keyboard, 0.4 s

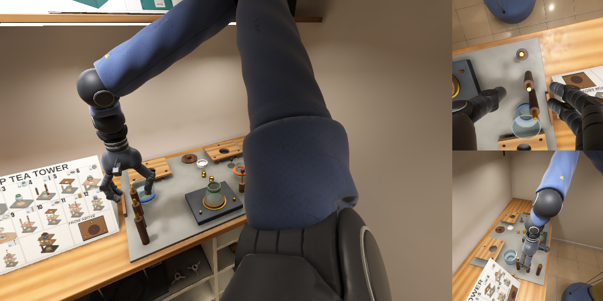R -315 487 509, 0 100 0, -98 0 -21, 72, tips 0 -48 177, 15 47 178, -15 46 178. Base. Head -62 32. Camera 1483, 0 53 85, 100 0 0

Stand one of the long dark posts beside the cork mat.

> f32 s1 x19 thumb 0 12 0 index 0 -12 0 middle 0 -11 0
